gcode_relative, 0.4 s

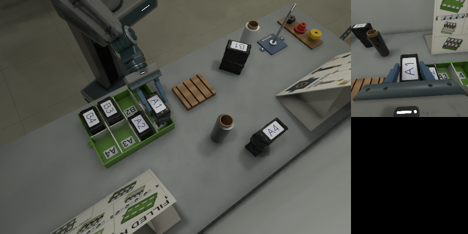R 537 -215 142, 80 -26 -54, -30 -95 0, 53. Camera 792 -460 741, -26 37 -89, 78 62 3

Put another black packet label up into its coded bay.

G91 G1 X-0.4 Y0.1 Z-8.3 A0.0 B0.0 C0.0 S41.0
